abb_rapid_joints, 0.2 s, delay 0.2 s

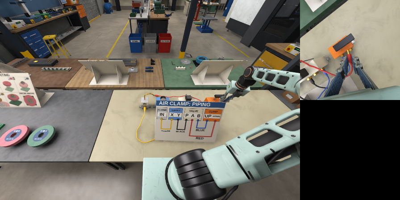R joints 78 56 55 84 -49 55 6, 489 -415 162, 19 -6 -98, -34 -94 -1, 15. Torso joints 455. Base. Head 0 49. Camera -2 135 729, 66 0 -75, 0 -100 0
MoveAbsJ [77.6,55.6,55.3,83.9,-48.6,54.8,6.2], vmax, fine, tool0;
g_MoveTo 14.7;
Set_torso [455.2];
Set_base [0.0,0.0,0.0];
Set_head [0.0,48.8];

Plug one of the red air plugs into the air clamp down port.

MoveAbsJ [80.7,64.8,54.8,84.7,-54.9,50.7,-12.1], vmax, fine, tool0;
g_MoveTo 0.0;
Set_head [-0.1,48.7];
